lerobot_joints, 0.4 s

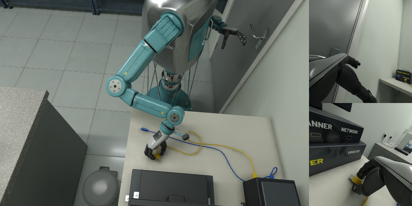R joints -27 54 20 118 13 -105 135, 269 -599 17, 27 -24 -93, -55 -84 5, 29, tips 15 25 124, 21 69 126, 5 69 125. L joints -42 -7 23 129 112 -50 -48, 279 192 78, 51 -80 -30, -80 -32 -51, 96, tips 15 12 123, 21 -106 124, 4 -106 125. Torso joints 380. Base. Camera 378 -822 936, -26 42 -87, 82 57 3
{"right_j1.pos": -26.6, "right_j2.pos": 53.9, "right_j3.pos": 20.0, "right_j4.pos": 117.7, "right_j5.pos": 12.9, "right_j6.pos": -104.8, "right_j7.pos": 134.9, "right_grip.pos": 30, "right_thumb_x.pos": 15.1, "right_thumb_y.pos": 25.0, "right_thumb_z.pos": 124.4, "right_index_x.pos": 20.9, "right_index_y.pos": 68.5, "right_index_z.pos": 125.7, "right_middle_x.pos": 4.5, "right_middle_y.pos": 68.7, "right_middle_z.pos": 125.2, "left_j1.pos": -41.7, "left_j2.pos": -7.1, "left_j3.pos": 22.5, "left_j4.pos": 128.6, "left_j5.pos": 112.2, "left_j6.pos": -49.9, "left_j7.pos": -48.3, "left_grip.pos": 100, "left_thumb_x.pos": 15.1, "left_thumb_y.pos": 11.9, "left_thumb_z.pos": 123.1, "left_index_x.pos": 21.2, "left_index_y.pos": -105.6, "left_index_z.pos": 124.2, "left_middle_x.pos": 4.1, "left_middle_y.pos": -106.2, "left_middle_z.pos": 125.3, "t1.pos": 380.0, "forward.pos": 0.0, "left.pos": 0.0, "turn_left.pos": 0.0}

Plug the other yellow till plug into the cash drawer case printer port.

{"right_j1.pos": -26.3, "right_j2.pos": 53.8, "right_j3.pos": 19.5, "right_j4.pos": 116.8, "right_j5.pos": 12.8, "right_j6.pos": -104.0, "right_j7.pos": 134.8, "right_grip.pos": 19, "right_thumb_x.pos": 15.1, "right_thumb_y.pos": 31.0, "right_thumb_z.pos": 124.4, "right_index_x.pos": 20.9, "right_index_y.pos": 62.5, "right_index_z.pos": 125.7, "right_middle_x.pos": 3.7, "right_middle_y.pos": 64.4, "right_middle_z.pos": 125.8, "left_j1.pos": -41.7, "left_j2.pos": -7.1, "left_j3.pos": 22.4, "left_j4.pos": 128.7, "left_j5.pos": 112.0, "left_j6.pos": -49.8, "left_j7.pos": -48.3, "left_grip.pos": 100, "left_thumb_x.pos": 15.1, "left_thumb_y.pos": 11.9, "left_thumb_z.pos": 123.1, "left_index_x.pos": 21.2, "left_index_y.pos": -105.6, "left_index_z.pos": 124.3, "left_middle_x.pos": 4.1, "left_middle_y.pos": -106.1, "left_middle_z.pos": 125.3, "t1.pos": 379.9, "forward.pos": 0.0, "left.pos": 0.0, "turn_left.pos": 0.0}
